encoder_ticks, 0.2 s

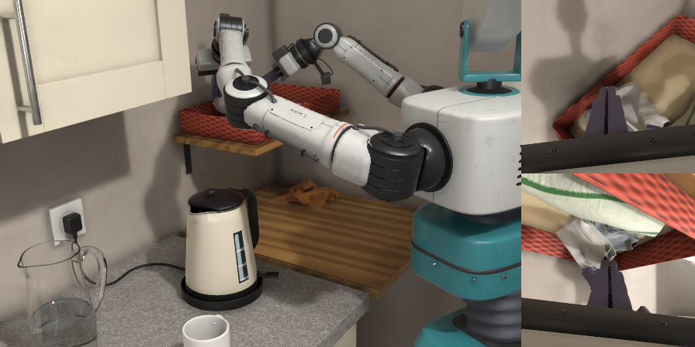R joints 83 -16 -26 47 39 -71 -8, 697 154 363, 56 61 -56, -74 68 0, 2. L joints 103 23 -78 47 -102 65 12, 780 193 364, 71 -18 -68, -24 -97 0, 2. Torso joints 407. Base. Camera -643 869 672, 83 -46 -33, -50 -86 -4
2997,1870,1754,2583,2490,1241,1952,2,3222,2305,1164,2588,886,2783,2187,2,407,0,0,2048

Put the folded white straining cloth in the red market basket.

3002,1865,1704,2571,2512,1255,1979,5,3215,2328,1154,2617,879,2797,2216,4,408,0,0,2048
